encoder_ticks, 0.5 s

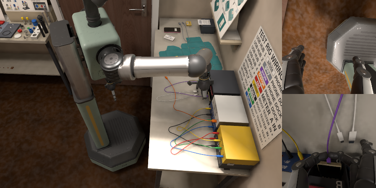R joints 100 31 -126 85 -67 0 76, 592 -296 847, 7 -20 -98, 39 91 -16, 0, tips 0 -11 129, 23 86 141, 0 5 131, -23 91 139. L joints 29 41 -128 90 -3 -41 -151, 97 255 470, 0 0 -100, 0 -100 0, 126, tips 0 76 145, 23 -74 147, 0 -74 147, -23 -74 147. Torso joints 731. Base. Camera -42 -901 1891, 21 58 -79, 93 -36 -2
3188,2406,614,3020,1286,2053,2915,0,0,-11,129,23,86,141,0,5,131,-23,91,139,2380,2514,594,3070,2016,1579,336,126,0,76,145,23,-74,147,0,-74,147,-23,-74,147,731,0,0,2048

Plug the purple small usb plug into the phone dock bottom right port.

3186,2396,609,2984,1292,2063,2876,0,0,-6,126,23,79,145,0,-3,126,-23,83,143,2381,2514,596,3070,2010,1580,338,126,0,76,145,23,-74,147,0,-74,147,-23,-74,147,731,0,0,2048
